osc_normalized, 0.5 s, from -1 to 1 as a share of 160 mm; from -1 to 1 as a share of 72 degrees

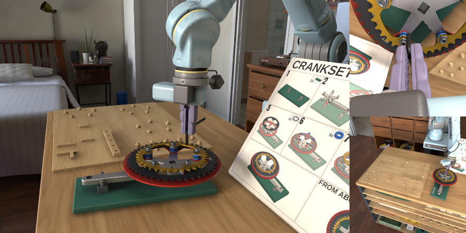R 590 193 961, 1 0 -100, 65 -76 1, 4. Base. Camera 822 714 1156, -34 -89 -29, -93 35 1

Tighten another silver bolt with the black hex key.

[-0.092, -0.045, -0.006, 0.003, 0.002, 0.729, 1.00, 0.000, 0.000, 0.000]
